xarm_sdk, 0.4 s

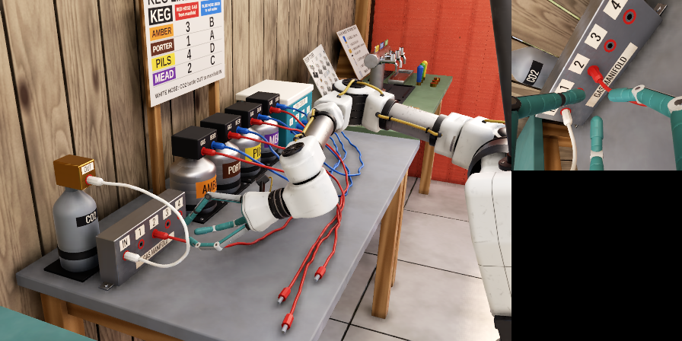R 672 155 92, 88 21 -43, -42 -10 -90, 31, tips 0 -22 199, 19 11 199, -19 11 200. Base. Camera 34 956 643, 48 -80 -37, -86 -52 0
arm.set_servo_cartesian([671.8, 155.0, 92.3, -115.8, -0.1, -76.7])
arm.set_gripper_position(150)
arm.move_thumb(0.0, -21.9, 199.4)
arm.move_index(18.8, 11.2, 199.3)
arm.move_middle(-18.9, 10.9, 199.6)
base.move(0.0, 0.0, 0.0)

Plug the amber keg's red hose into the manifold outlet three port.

arm.set_servo_cartesian([602.8, 150.9, 108.5, -121.4, -0.3, -57.8])
arm.set_gripper_position(148)
arm.move_thumb(0.0, -21.7, 199.4)
arm.move_index(19.0, 11.3, 199.5)
arm.move_middle(-19.2, 10.7, 200.0)
base.move(0.1, -0.1, 0.0)
